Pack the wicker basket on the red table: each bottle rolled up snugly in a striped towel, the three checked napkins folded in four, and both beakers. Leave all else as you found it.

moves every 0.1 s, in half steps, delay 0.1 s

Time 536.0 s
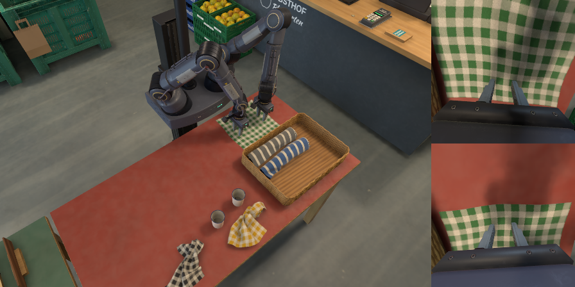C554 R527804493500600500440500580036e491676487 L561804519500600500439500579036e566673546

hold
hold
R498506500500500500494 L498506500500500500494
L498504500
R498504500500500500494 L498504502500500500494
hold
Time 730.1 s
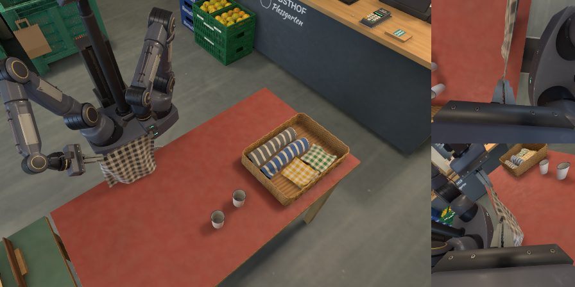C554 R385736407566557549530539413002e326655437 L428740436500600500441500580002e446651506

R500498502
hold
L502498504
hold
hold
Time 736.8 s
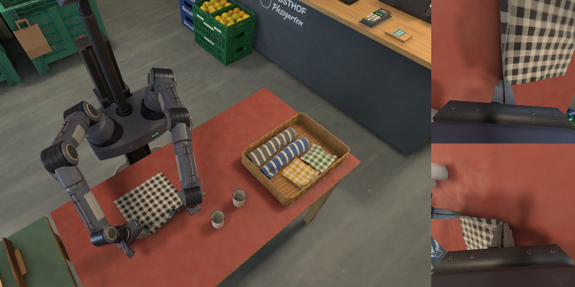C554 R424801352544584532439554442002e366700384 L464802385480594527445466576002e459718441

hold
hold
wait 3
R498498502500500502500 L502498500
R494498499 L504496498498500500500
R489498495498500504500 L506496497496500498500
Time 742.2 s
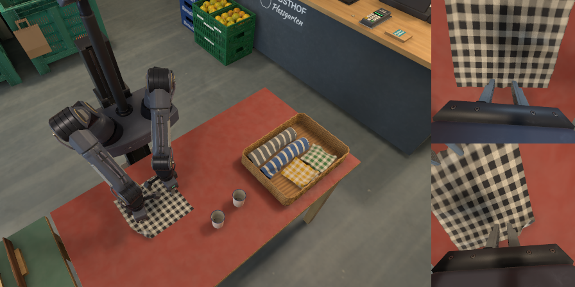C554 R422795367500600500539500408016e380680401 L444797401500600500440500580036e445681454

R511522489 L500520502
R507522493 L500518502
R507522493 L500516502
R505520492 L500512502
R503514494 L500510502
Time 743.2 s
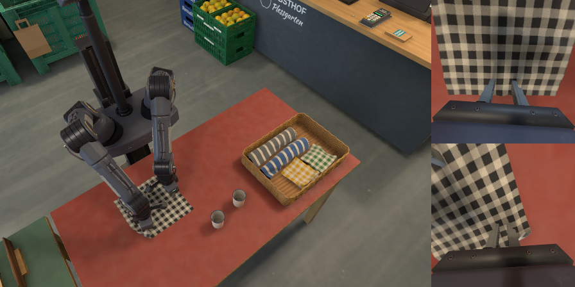C554 R425804362500600500536500407016e384688397 L444804401500600500440500580036e445685451

L500500502
L500504502
L500506502
L500504502
L500506502
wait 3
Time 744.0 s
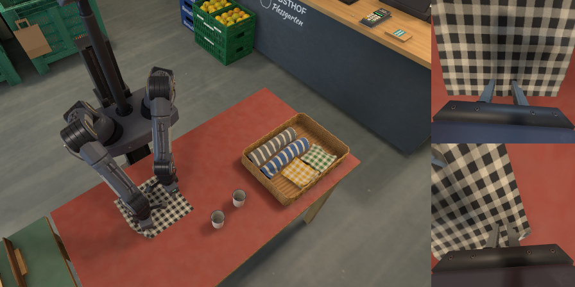C554 R425804362500600500536500407016e384688397 L444804401500600500440500580036e445685451

R498500498
R499500494
R497500490500502500500
R495500487 L500504502
R496500485
R496498485
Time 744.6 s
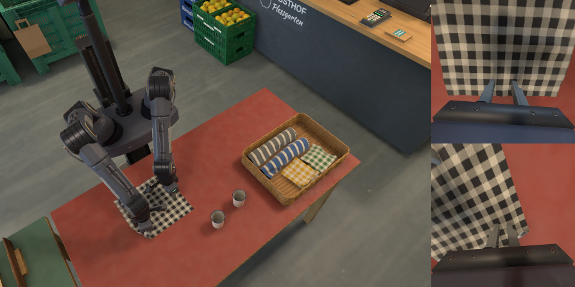C554 R424804360500600500536500407016e383689395 L444804401500600500440500580036e445685451

R494498485
R494498485
R496498485
R496498485
R496498485
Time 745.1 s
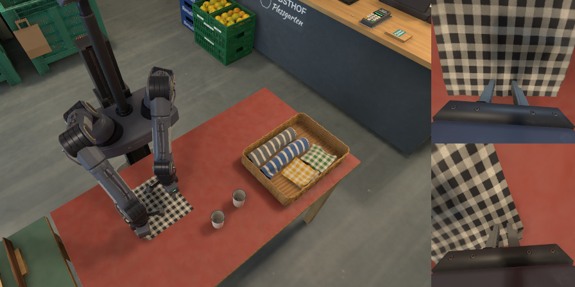C554 R423804355500600500536500407016e382691394 L444804401500600500440500580036e445685451

R494498485
R494498485
R496498485
R496500485
R494498485 L500506502
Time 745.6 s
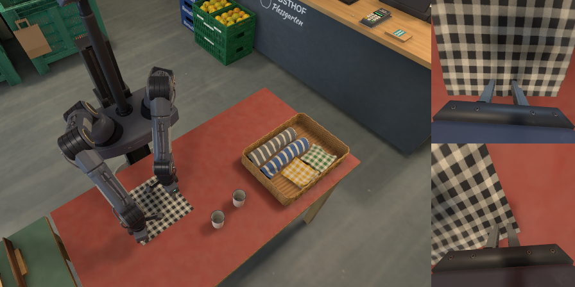C554 R421804350500600500536500407016e381693392 L444804401500600500440500580036e445685451

R494498485
R494498485
R496498483 L500504502
R496498483
R496500485
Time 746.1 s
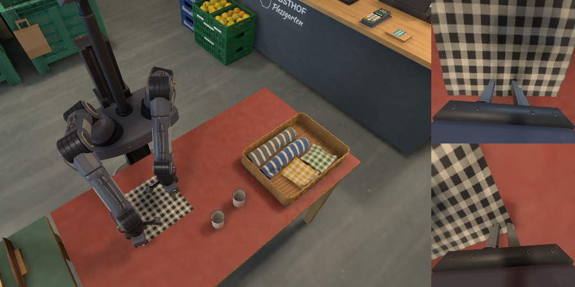C554 R420804346500600500536500407016e380695390 L444804401500600500440500580036e445685451

R493498487
R494498485
R494498483
R496498485
R496496483 L500506504
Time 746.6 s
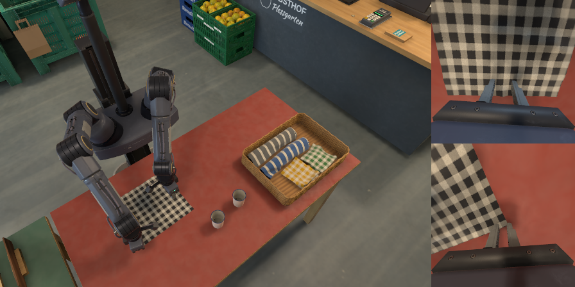C554 R418804341500600500536500407016e379698389 L444804401500600500440500580036e445685451

R494496483
R494496481
R492494481 L500504502
R494490485500498500500
R493480491498494500500
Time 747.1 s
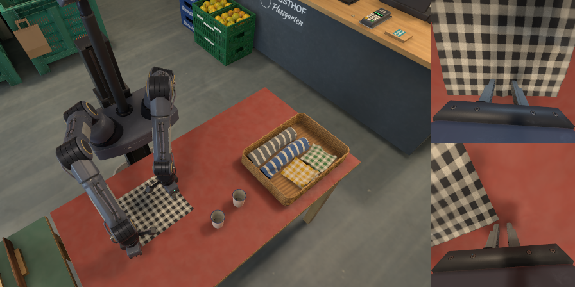C554 R417803335500600500536500407016e377700387 L444804401500600500440500580036e445685451

R491470495498490500500 L500506504
R488460499500488500500
R488460503500488500500
R491466505500490500500 L500504504
R496474504500492500500
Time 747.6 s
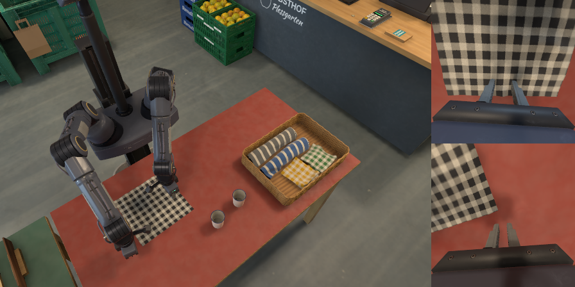C554 R414795334500600500545500411016e373694388 L444804401500600500440500580036e445685451

R498486502
L500506504
hold
hold
R499500510500500500520e506496505
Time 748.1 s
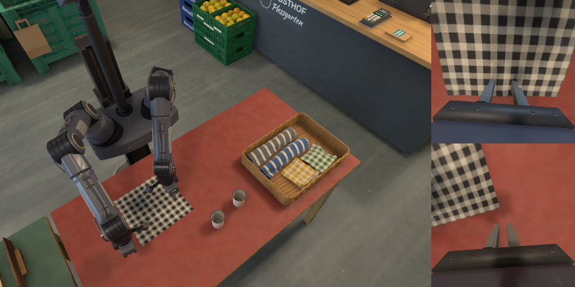C554 R413792334500600500547500412016e373693389 L444804401500600500440500580036e445685451

R496500520500498500500
R495498530500496500500 L500504504
R493500542500494500500
R492500553500492500500
R489500561500490500500
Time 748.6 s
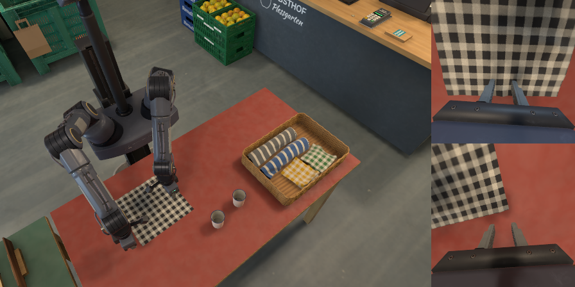C554 R412793342500600500550500413036e372689391 L444804401500600500440500580036e445685451

R487500565500490500500 L500506504
R486502567500490500500
R489504563500492500500
R489508559500492500500
R492512557502492500500
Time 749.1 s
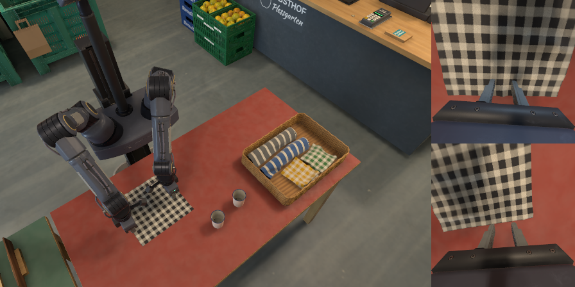C554 R408794360500600500558499419036e369679398 L444804401500600500440500580036e445685451

R492514549
R493518542500496500500
R496520532
R497522524500498502500
R498522516500498502500
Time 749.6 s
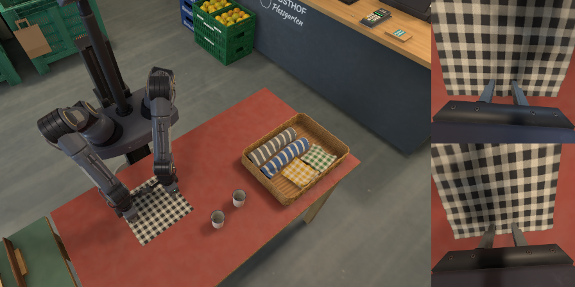C554 R407800370500600500561500421036e370678399 L444804401500600500440500580036e445685451

R499518510
R500514504 L500504504
R500510502
R500508502
L500506504
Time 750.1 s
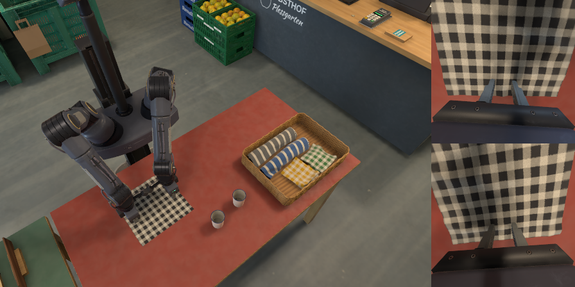C554 R407804371500600500562500421036e372680398 L444804401500600500440500580036e445685451

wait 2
R500500502
R500502502
R500504502
R500506502
R500506502
hold
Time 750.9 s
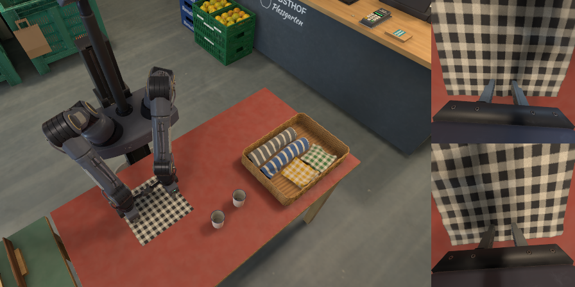C554 R407804371500600500562500421036e372680398 L444804401500600500440500580036e445685451

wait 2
R500506502500500500494 L500506504500500500494
R500504502
R500504502500500500494 L500506504500500500494
hold
L500506504500500500494
R500506502500500500494
L500506504500500500494
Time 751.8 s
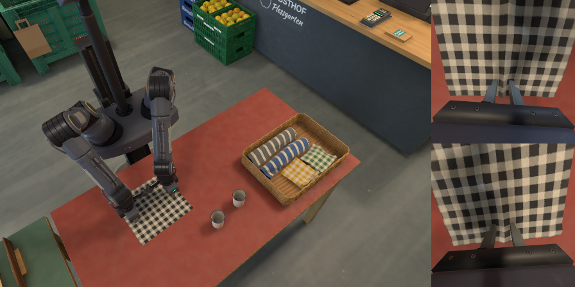C554 R407804371500600500562500421030e372680398 L444804401500600500440500580024e445685451

R500504502500500500494
L500506502500500500494
hold
R500506502500500500494 L500506504500500500496
hold
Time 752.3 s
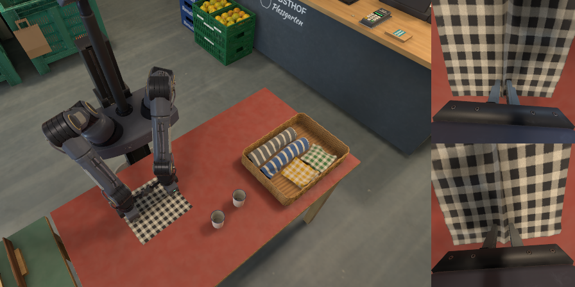C554 R407804371500600500562500421025e372680398 L444804401500600500440500580008e445685451

R500504502500500500494 L502506504500500500497
R500504502500500500494
R498506504500500500494 L502506504500500500497
hold
R500506502500500500496
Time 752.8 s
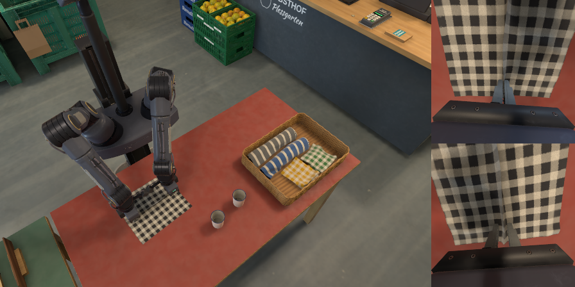C554 R407804371500600500562500421013e372680398 L444804401500600500440500580002e445685451

R500504502 L500506504502500500504
R500504502500500500497
hold
R498506504500500500497
hold
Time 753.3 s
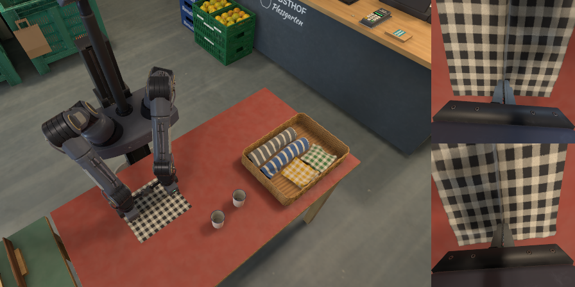C554 R407804371500600500562500421002e372680398 L444804401500600500440500580002e445686451

hold
R498506504500500500504
hold
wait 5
R498500504 L500502504
R498494504502500502500 L500496504
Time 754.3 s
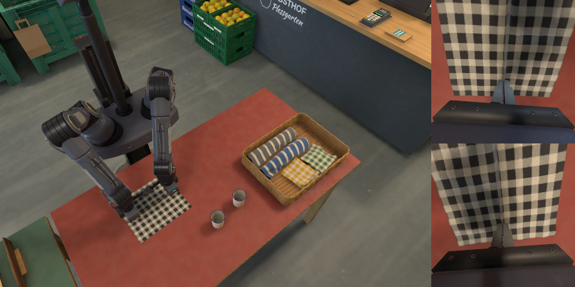C554 R407804371500600500562499421002e372680398 L444804401500600500440500580002e445685451

R498482504 L499484506
R499470506 L497470506
R499462508 L498460504
R497456506500502500500 L497458506498502500500
R497456506 L497456506
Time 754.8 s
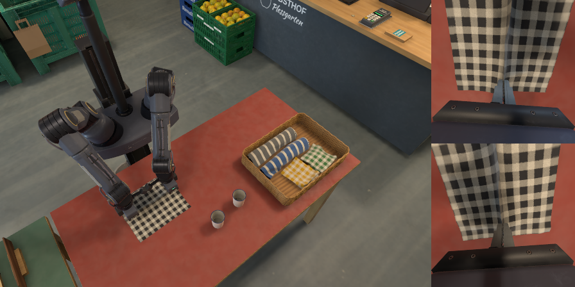C554 R406798372500600500561501421002e368675401 L444798402500600500440500580002e445680455

R497456508 L497456506
R495456511502500502500 L495458509502500500500
R490458513502502502500 L493460511
R488460517502502502500 L490460515504500502500
R488460519504502502500 L488460519
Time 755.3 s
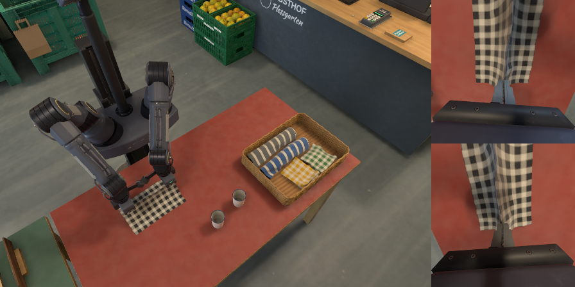C554 R405787374499600501560502420002e364670406 L443787403500600500440500580002e445675460

R488462521 L488462521504500502500
R485462523504500502500 L488462521504500502500
R485462523504500504500 L488464521504500502500
R485464524506502505500 L486464521504500504500
R483468526506502505500 L483468524506500505500
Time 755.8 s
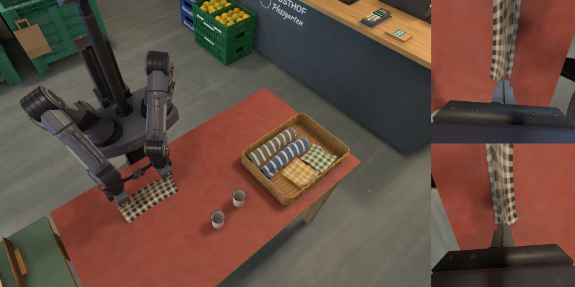C554 R400776379496600505559506420002e357663413 L439776409497600504441495580002e445668468

R481470528506500505500 L481472526508500505500
R481476528508500505500 L483476526508500505500
R483482526508500505500 L485482524508500505500
R488490519506500505500 L488490519506500505500
R492494513504500502500 L490494513
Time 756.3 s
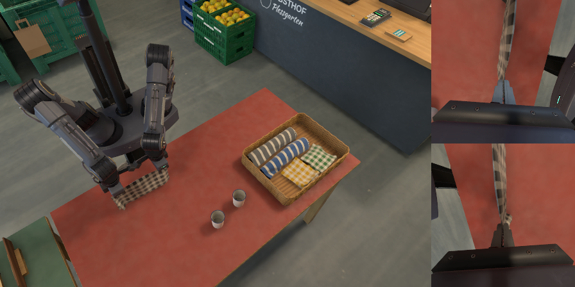C554 R396770385492599510559513420002e353661416 L435770414493599510441488580002e445665471

hold
hold
R500498502
hold
hold
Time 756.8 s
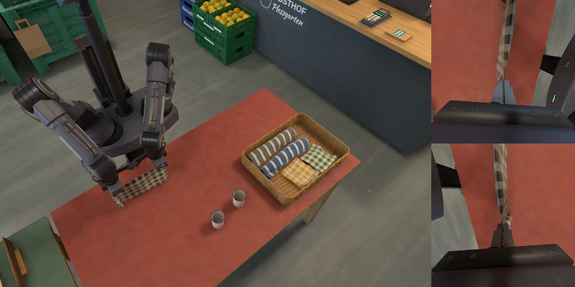C554 R395769387491599512558515420002e352660417 L433769415492599511441486580002e445665472

hold
hold
hold
hold
hold
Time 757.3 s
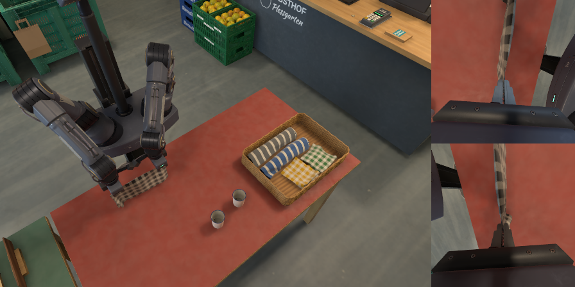C554 R395769387491599512558515420002e352660417 L433769415492599511441487580002e445665472

hold
R500502502502500502500 L502502502504500502500
R502506500504500504500 L502506500506502505500
R504512496506500505500 L504512496508502505500
R507518495509500505500 L507514493509500507500
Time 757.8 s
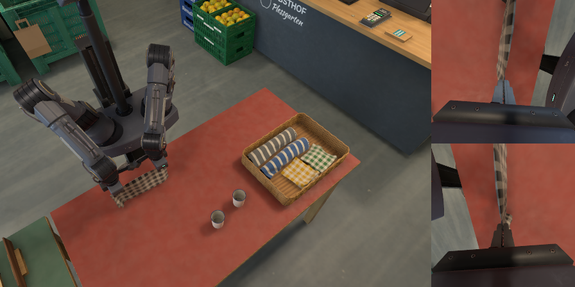C554 R395770386489598514558517421002e355662415 L434770415490599514442483580002e447667469

R509520491509500507500 L509520489509500507500
R509522489509500507500 L512522487509500507500
R510524487508500505500 L512524487507500507500
R512524485508500505500 L512524485507500507500
R514522485506500505500 L512524485508500505500
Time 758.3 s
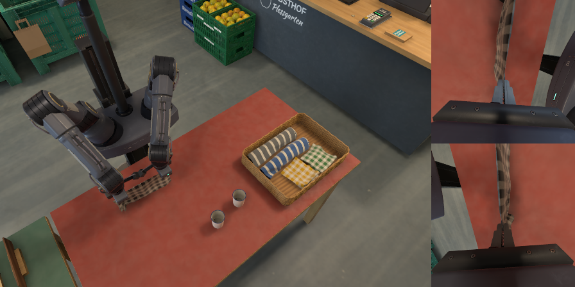C554 R398776383484596522557527423002e363669407 L437776411484596522444472578002e450675461

R514524483506500505500 L514524483506500505500
R512524483506500505500 L514522485504500502500
R512524485 L514524485504500502500e501532474
R514522485504500502500 L514524483504500502500
R514522483504500502500 L512524483504500502500
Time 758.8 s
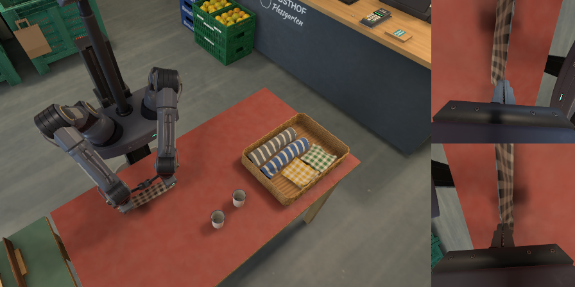C554 R401783378480594527556533424002e368675401 L440783407480594527445466576002e452682455

R514524483504500502500 L512524483504500502500
R512524485504500502500 L514524483504500502500
R512522483502500502500 L514522485502500502500
R514522483502500502500 L512522485502500502500
R514522483502500502500 L514522483504500502500
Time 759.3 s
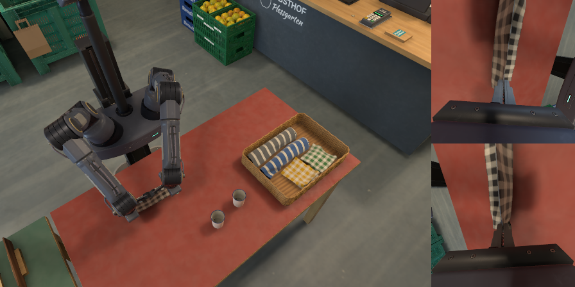C554 R405790373478593530555538425002e375685395 L444790401478593531446462575002e454694448

R514522481502500502500 L514522481
R514520481504500502500 L514520481502500502500
R516518482 L516520482502500502500
R516520482502500502500 L516520482502500502500
R516520480 L516520482502500502500
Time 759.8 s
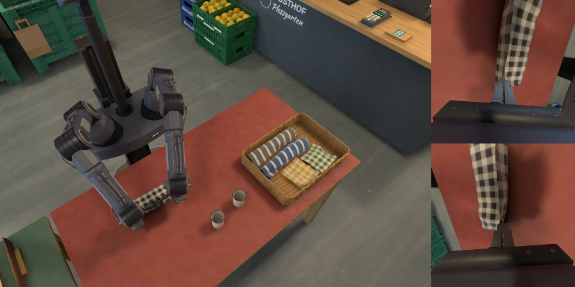C554 R410796367476591533554541426002e380695391 L448796395476591533446459574002e455705443

R514516479 L516518480
R516514480500500500500 L516516480
R516512482 L514512481500500500500
R514510483 L512510485
R509506489 L509506489
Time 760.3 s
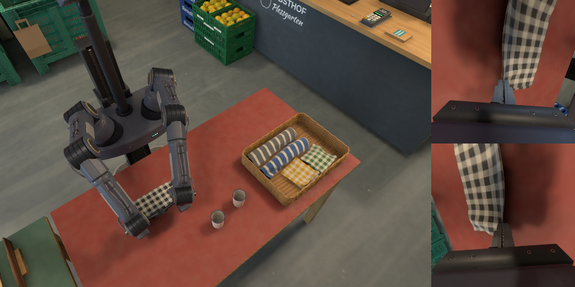C554 R414801361475591534554542427002e384703388 L453801389475591534447458573002e456717440

R505502494 L507502495
R502500498 L502500500
hold
hold
hold
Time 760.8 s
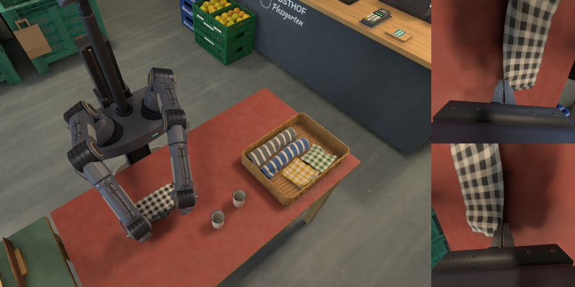C554 R415802359475591533554542427002e385705388 L454802388475591534447458573002e456719440

R500492502 L500494502
R500488502498500498500 L500488502496500498500
R500480504494500495500 L500480504494500495500
R497472506492500495500 L499472506493500493500
R500464504491500493500 L500464504489500493500
R500460504489500493500 L500458504487500492500
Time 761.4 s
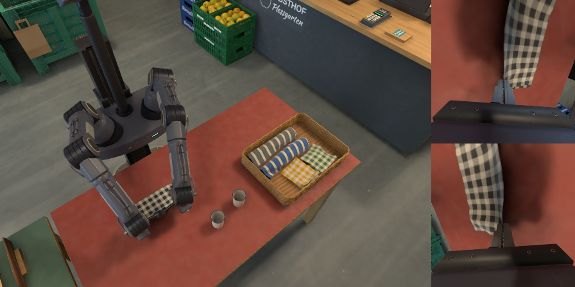C554 R415797360478593530555537425002e382697390 L454797388479593530445463575002e455708442

R500458504487502492500 L500458504489500491500
R500458502489502491500 L500460502489498491500
R500456498489500491500 L500458498487500490500
R502456496487500490500 L504456496487500490500
R507456495487500492500 L506456497487500490500
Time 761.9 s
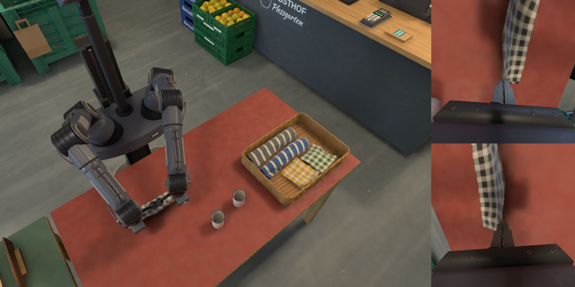C554 R415786359487597519557523421002e375684395 L454786388487597518443477579002e453694448

R507458493489500493500 L507458495489500491500
R507458493487500490500e490470521 L507456491487500490500
R509458491487500490500 L507458491487500490500
R511460489485500490500 L511460489485500490500
R512462485483500488500 L514462485483500488500
